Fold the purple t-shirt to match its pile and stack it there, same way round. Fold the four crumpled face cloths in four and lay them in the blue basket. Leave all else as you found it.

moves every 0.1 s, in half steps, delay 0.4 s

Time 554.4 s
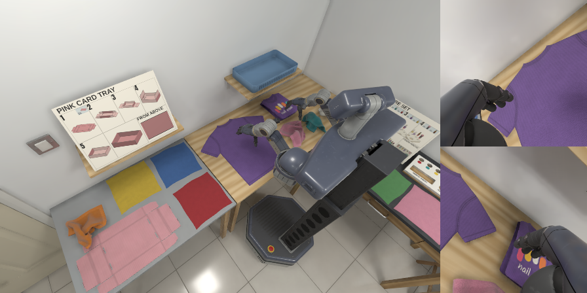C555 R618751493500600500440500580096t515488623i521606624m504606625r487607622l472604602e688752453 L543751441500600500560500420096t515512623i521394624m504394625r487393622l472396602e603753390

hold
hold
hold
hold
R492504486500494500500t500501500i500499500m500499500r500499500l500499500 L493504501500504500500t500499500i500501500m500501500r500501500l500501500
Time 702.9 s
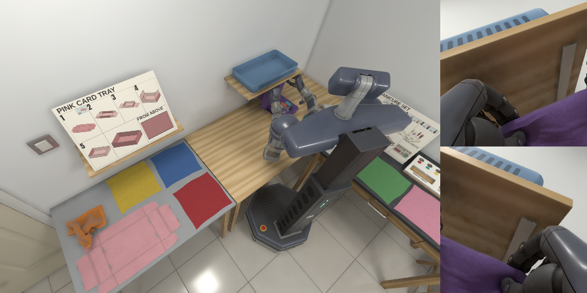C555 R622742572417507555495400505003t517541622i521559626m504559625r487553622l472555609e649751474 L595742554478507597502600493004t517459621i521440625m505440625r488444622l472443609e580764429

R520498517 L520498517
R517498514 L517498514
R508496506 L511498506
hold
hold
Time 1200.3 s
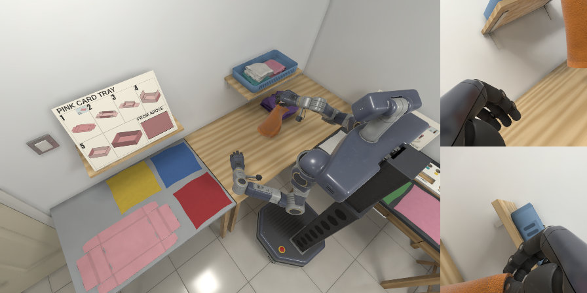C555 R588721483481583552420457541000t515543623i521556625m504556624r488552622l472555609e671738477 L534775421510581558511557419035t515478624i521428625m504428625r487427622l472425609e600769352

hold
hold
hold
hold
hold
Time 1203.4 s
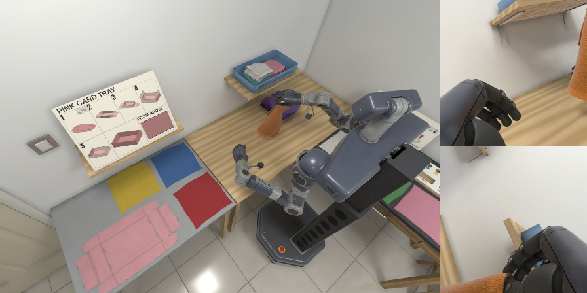C555 R588720482463582544411455509000t515543623i521557625m504556624r488552622l472555609e686742474 L542768432531574559534549420035t515478624i521428625m504428625r487427622l472425609e599769351

R501498499503474500500 L518482527499496476500
R501498499500476500500 L520482525500494477500
R503498497500476500500 L520484525500494477500
R503498497501474501500 L520486525500494477500
R501498499501476501500 L518484527500494477500
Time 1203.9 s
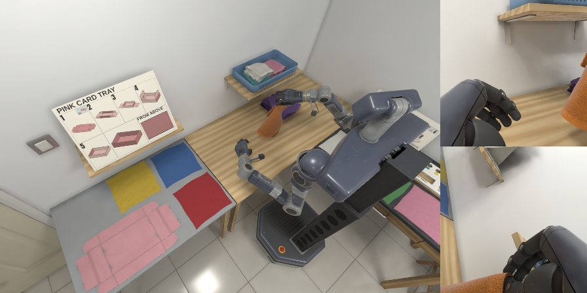C555 R588720482453581535412455485000t515543622i521557625m504556624r488552622l472555609e692741473 L548763441546565560549538422034t515478624i521428625m504429625r487428622l472426609e597769352

R501496499503476500500 L518484524500496477500
R500496497503476500500 L517486523500496480500
R500498497501478501500 L517488523500494480500
R501500496501480501500 L517486523500494480500
R503498497503480500500 L517486520499496482500
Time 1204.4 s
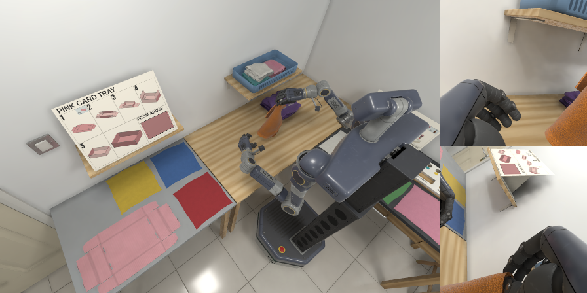C555 R588720481446580525417455466000t515543622i521557625m504556624r488552622l472555609e694740474 L553759448555556562560526424034t515478624i521428625m504429625r487428622l472426609e596769353

R501498499501482499500 L514488517500496483500
R499498499501482499500 L514490517501496484500
R500498497501484501500 L513490516500498486500
R500498497501486501500 L511490514500498486500
R500498497500488500500 L510492510500498489500
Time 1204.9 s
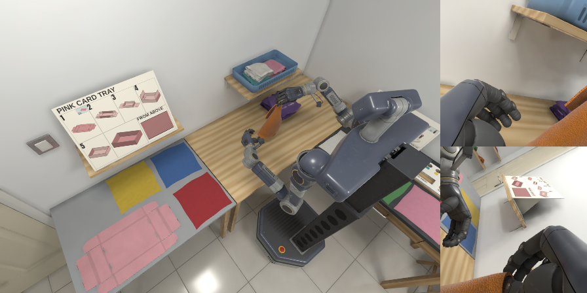C555 R588719481441580515427456448000t515543622i521557625m504556624r488552622l472555609e692739475 L558755455562544565567513427034t515478624i521428625m504429625r487428622l472426609e595769353

Re500490506 L506494506500498494500
hold
R503500497
hold
L500500497
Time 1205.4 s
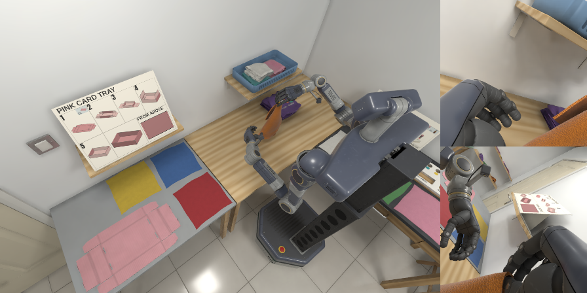C555 R588719481440579508434455440000t516543622i521557625m504556624r488552622l472555609e691737477 L561753459565538566570505428034t515478624i521428625m504429625r487428622l472426609e594769354

hold
R499500496
L499500496
hold
hold
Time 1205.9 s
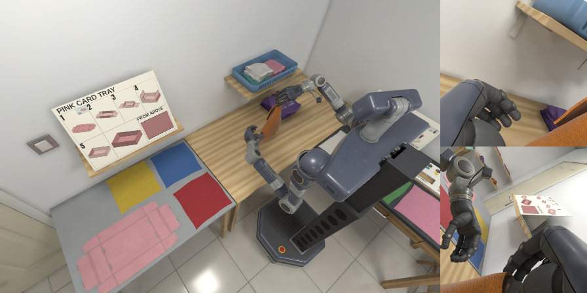C555 R588719481440579508433456440000t516543622i521557625m504556624r488552622l472555609e691737477 L561753459565538566570505429034t515478624i521428625m504429625r487428622l472426609e594769354

hold
L501498499
hold
hold
hold
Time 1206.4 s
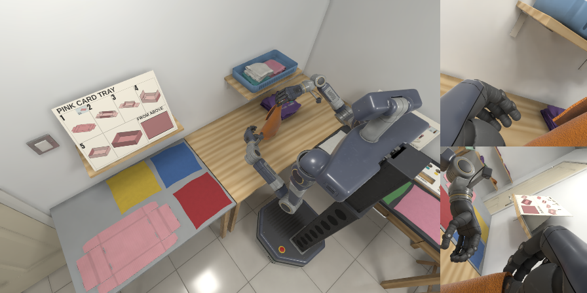C555 R588719480440579508433456440000t516543622i521557625m504556624r488552622l472555609e691737477 L561753459565538566570505429034t515478624i521428625m504429625r487428622l472426609e595769354

hold
hold
hold
hold
hold
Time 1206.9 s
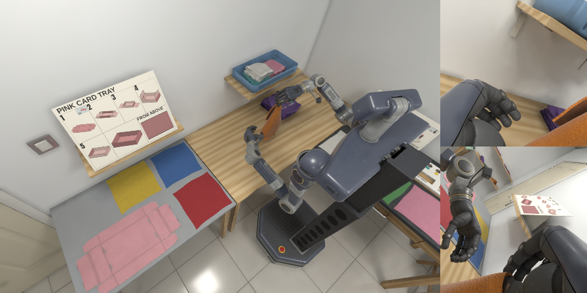C555 R588719480440579508433456440000t516543622i521557625m504556624r488552622l472555609e691737477 L561753459565538566570505429034t515478624i521428625m504429625r487428622l472426609e594769354

hold
hold
hold
hold
hold
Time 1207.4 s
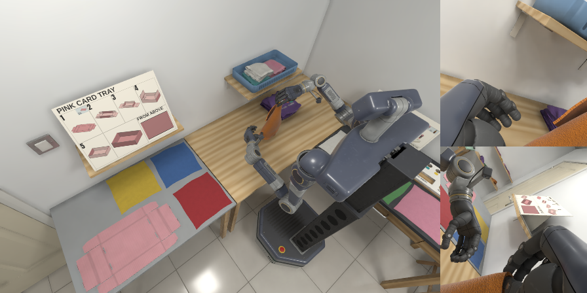C555 R588719480440579508433456440000t516543622i521557625m504556624r488552622l472555609e691737477 L561753459565538566570505429034t515478624i521428625m504429625r487428622l472426609e594769354

hold
hold
hold
hold
hold
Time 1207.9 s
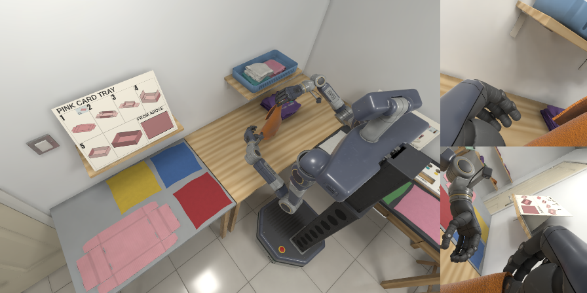C555 R588719480440579508433456440000t516543622i521557625m504556624r488552622l472555609e691737477 L561753459565538566570505429034t515478624i521428625m504429625r487428622l472426609e595769354

hold
hold
hold
hold
hold
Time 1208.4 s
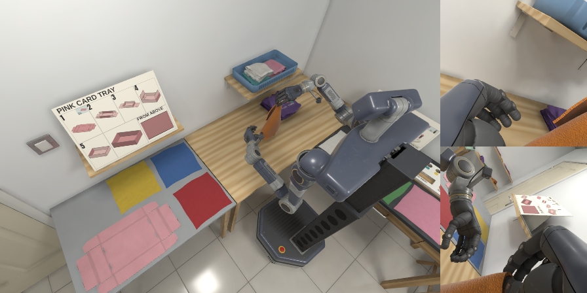C555 R588719480440579508433456440000t516543622i521557625m504556624r488552622l472555609e691737477 L561753459565538566570505429034t515478624i521428625m504429625r487428622l472426609e595769354

hold
hold
hold
hold
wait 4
L507494524499506499500
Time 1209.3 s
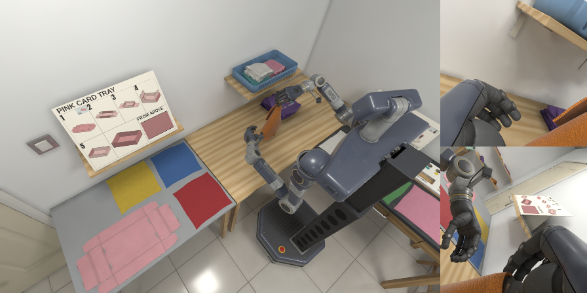C555 R588719480440579508433456440000t516543622i521557625m504556624r488552622l472555609e691737477 L561753459565538566570505429034t515478624i521428625m504429625r487428622l472426609e595769354

L511488551499510499500r500499500
L514486562500512500500
L516486561500512500500t500501500m500499500l500499500
L516486561499512499500
L516486555499510499500
L517492540500508500500
L518498521500506500500
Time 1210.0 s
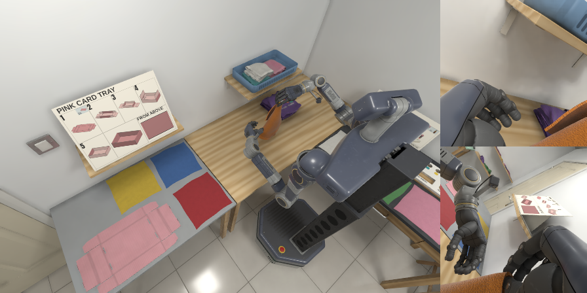C555 R588719481440579508433456440000t516543622i521557625m504556624r488552622l472555609e691737477 L564750471571538560563504423034t515478624i521428625m504429625r487428622l472426609e589769366

L520500514500504500500
L518500513500504500500
L517500508
L517500503
L517500500
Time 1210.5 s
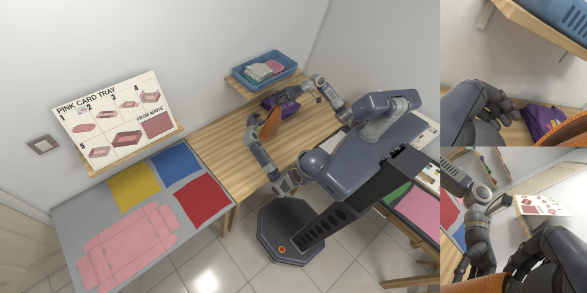C555 R588719481440579508433456440000t516543622i521557625m504556624r488552622l472555609e691737477 L569749481575537554557503418035t515478624i521428625m504428625r487427622l472425609e586767375

L517500500
L516500501
L514500506
L514498508
L514498508
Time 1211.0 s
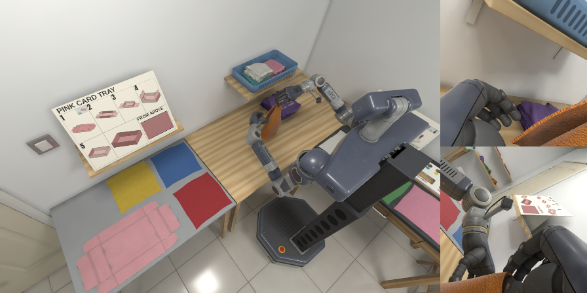C555 R588719481440579508433456440000t516543622i521557625m504556624r488552622l472555609e691737477 L573749483576537553556503418035t515478624i521428625m504428625r487427622l472425609e587767374

L510498504
hold
hold
hold
hold
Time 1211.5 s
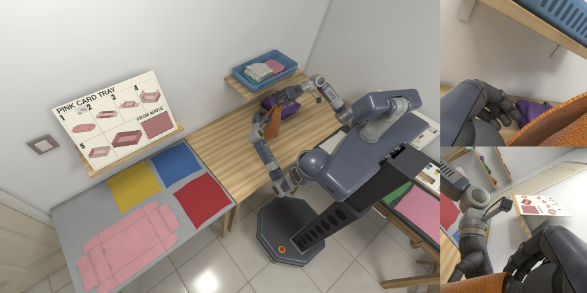C555 R588719481440579508433456440000t516543622i521557625m504556624r488552622l472555609e691737477 L577749485576537553556503418035t515478624i521428625m504428625r487427622l472425609e587767375

hold
hold
hold
hold
hold
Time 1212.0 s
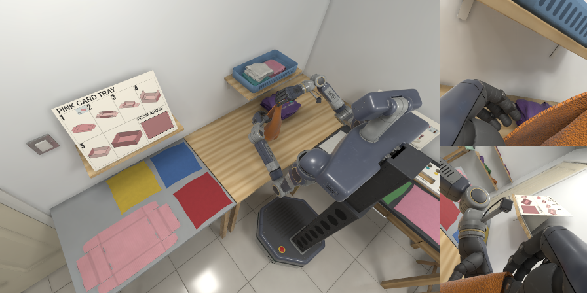C555 R588719481440579508433456440000t516543622i521557625m504556624r488552622l472555609e691737477 L577749485576537553556503418035t515478624i521428625m504428625r487427622l472425609e587767375

hold
hold
hold
hold
hold
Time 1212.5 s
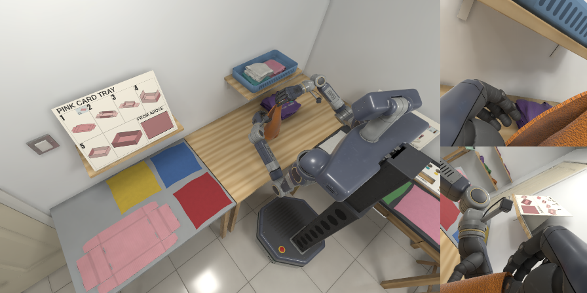C555 R588719481440579508433456440000t516543622i521557625m504556624r488552622l472555609e691737477 L577749485576537553556503418035t515478624i521428625m504428625r487427622l472425609e587767375

hold
hold
hold
hold
hold
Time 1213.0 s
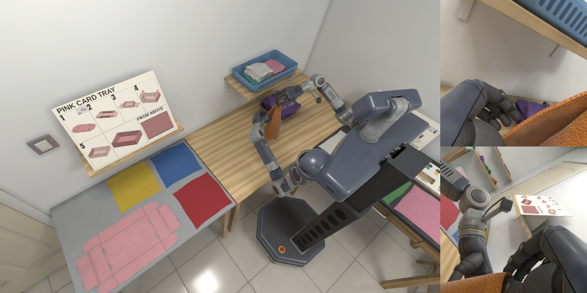C555 R588719481440579508433456440000t516543622i521557625m504556624r488552622l472555609e691737477 L577749485576537553556503418035t515478624i521428625m504428625r487427622l472425609e587767375

hold
hold
hold
hold
hold
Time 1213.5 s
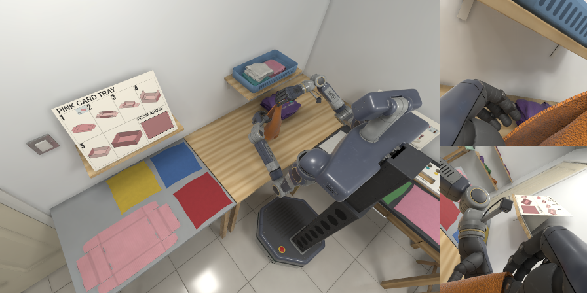C555 R588719481440579508433456440000t516543622i521557625m504556624r488552622l472555609e691737477 L577749485576537553556503418035t515478624i521428625m504428625r487427622l472425609e587767375

hold
hold
hold
hold
hold
hold
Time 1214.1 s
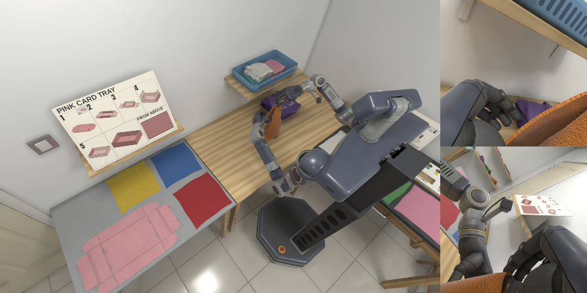C555 R588719481440579508433456440000t516543622i521557625m504556624r488552622l472555609e691737477 L577749485576537553556503418035t515478624i521428625m504428625r487427622l472425609e587767375

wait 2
Li500501500r500504500l500504500
L501498496t501495500i500503500m500501500r500506500l500507500
L503498494t500497500i500504500m500503500r500503500l500502500
L503498494t500495500i500505500m500505500r500505500l500505500
L501498493t500496500i500505500m500505500
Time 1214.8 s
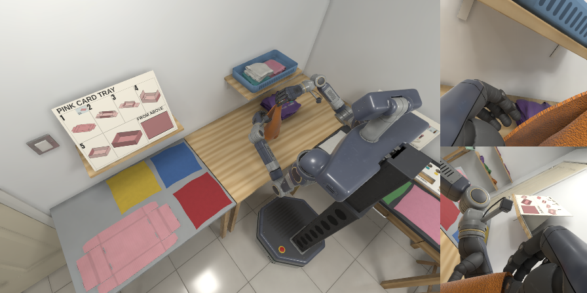C555 R588719481440579508433456440000t516543622i521557625m504556624r488552622l472555609e691737477 L577749485576537553556503418035t515478624i521429625m504428625r487428622l472426609e587767375

L501500493t500496500i500505500m500505500r500505500l501506500
L503500494t500496500i500505500m500505500r500504500l501504500
L503498494t500496500i500506500m500505500r500505500l500506500
Lt500496500i500505500m500505500r500505500
L501498496t500496500m500505500
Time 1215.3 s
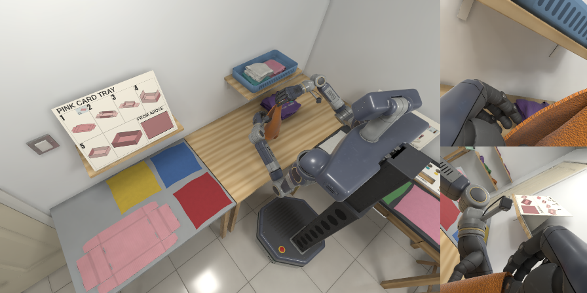C555 R588719481440579508433456440000t516543622i521557625m504556624r488552622l472555609e691737477 L577749484576537553556503418024t515473624i521435626m504433625r487435622l472433610e587767374

L501498496t500496500i500506500m500505500r500505500l500505500
Lt500496500i500506500m500505500r500505500l500506500
Lt500496500i500506500m500505500r500505500l500506500
Lt500496500i500507499m500505500r500505500l501506500
Lt500495500i500506499m500506500r500505500l501506500
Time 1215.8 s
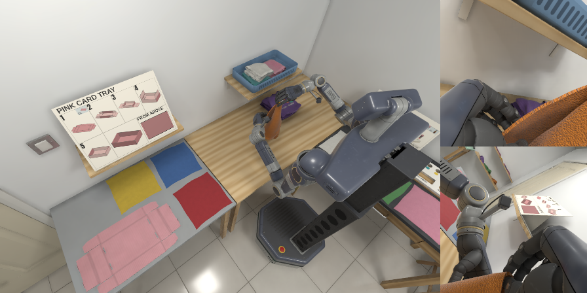C555 R588719481440579508433456440000t516543622i521557625m504556624r488552622l472555609e691737477 L578749484576537553557503418011t515467624i521442626m504440625r487442622l472440610e588767373

Lt500495500i500506499m500506500r500506500
Lt500493499m500506499
Lt500494498m500502499
L500498497t501487496i498509497m501503498
Lt502480493i498512495m501505497
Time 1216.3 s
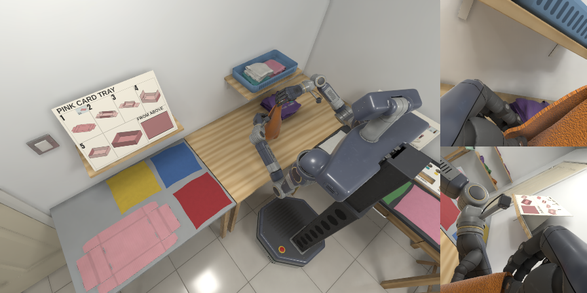C555 R588719481440579508433456440000t516543622i521557625m504556624r488552622l472555609e691737477 L578749483576537553556503418001t515464625i522448626m504448626r487449622l472449610e588767373

Lt502478492i498513495
hold
hold
hold
hold
